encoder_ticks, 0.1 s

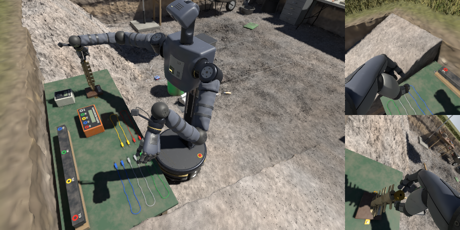R joints 63 71 -53 68 41 -109 104, 455 -682 1057, 0 0 -100, -47 -88 0, 30, tips 15 24 124, 25 69 126, 7 69 125, -10 40 60, -22 39 56. L joints 41 27 -8 110 9 -108 77, 608 331 1127, 44 -26 -86, -46 -89 3, 8, tips 15 -30 124, 16 -63 125, 6 -44 74, -10 -40 66, -21 -39 60. Torso joints 761. Base. Camera 783 726 1831, -46 -51 -72, -77 64 4
2769,2851,1446,2824,2519,804,3226,30,15,24,124,25,69,126,7,69,125,-10,40,60,-22,39,56,2517,2360,1951,3303,2146,817,2929,8,15,-30,124,16,-63,125,6,-44,74,-10,-40,66,-21,-39,60,761,0,0,2048

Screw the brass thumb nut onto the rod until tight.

2722,2960,1426,2957,2585,971,3065,30,15,24,124,25,70,125,7,68,125,-10,41,64,-21,39,58,2517,2361,1952,3307,2146,815,2929,8,15,-31,124,15,-63,125,6,-44,74,-10,-41,66,-21,-39,59,760,0,0,2048
